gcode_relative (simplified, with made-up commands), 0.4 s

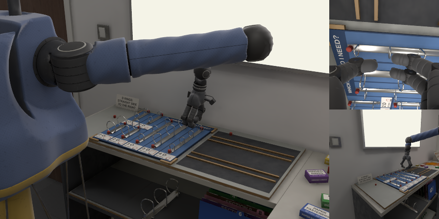R 724 -275 867, -1 16 -99, -100 -1 1, 22, tips 0 -23 159, 15 22 161, -15 21 160. Base. Camera -735 -1113 1599, 77 52 -36, 56 -83 -1

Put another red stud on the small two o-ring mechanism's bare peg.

G91 G1 X45.6 Y-42.9 Z-9.0 A1.0 B0.0 C-15.8 S22.5
